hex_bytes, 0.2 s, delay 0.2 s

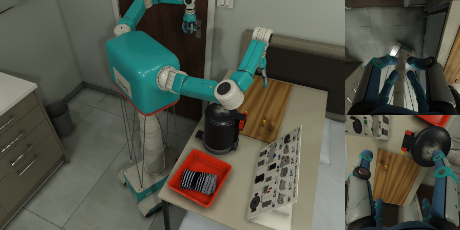R 349 789 1045, 0 100 0, -58 0 82, 126, tips 0 -73 123, 72 0 123, 0 72 123, -72 0 123. L 83 898 1734, -1 100 -1, 95 1 31, 28, tips 0 21 123, 20 0 123, 0 -20 123, -20 0 123. Base. Camera 1239, -2 70 72, 100 3 0

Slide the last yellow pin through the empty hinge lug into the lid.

80B7F57FC8008008000008008008008008008008008008008008008007F380A7FE800800800C7C80080080080080080080080080080080080081E7E18FD
